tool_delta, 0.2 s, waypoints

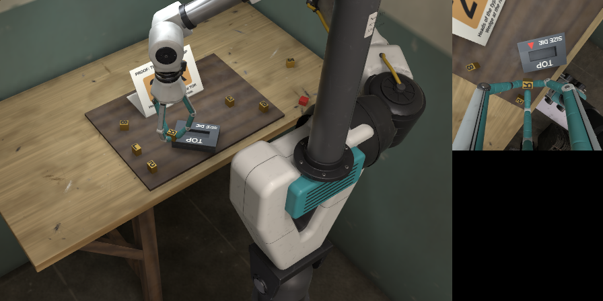R -107 1124 1045, 0 100 0, 64 0 -77, 19, tips 0 -18 199, 15 10 200, -10 6 197. Base. Camera 2010, 2 75 66, 100 -3 0

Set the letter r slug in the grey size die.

R533502500500500553485t500505498i495493497m500500500 B500500500
